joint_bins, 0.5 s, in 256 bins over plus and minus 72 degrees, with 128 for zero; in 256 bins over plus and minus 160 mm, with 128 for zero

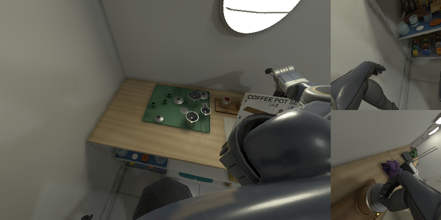R joints 81 85 -115 30 71 -59 67, 256 -837 908, -10 2 -100, -28 -96 1, 3, tips 16 36 124, 24 57 126, 6 53 124, -10 42 56, -22 42 51. L joints -35 -54 21 76 12 9 20, 140 363 602, 0 0 -100, -100 -10 0, 96, tips 15 12 123, 21 -106 124, 4 -106 125, -13 -107 122, -28 -104 102. Torso joints 604. Base. Camera 99 -32 1457, 55 -25 -80, -41 -91 0

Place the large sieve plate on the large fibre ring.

128 128 128 128 128 128 128 54 128 122 128 128 134 128 128 135 129 128 127 132 128 126 132 128 128 128 128 128 128 128 255 128 128 128 128 128 128 128 128 128 128 128 128 128 128 128 128 128 128 128
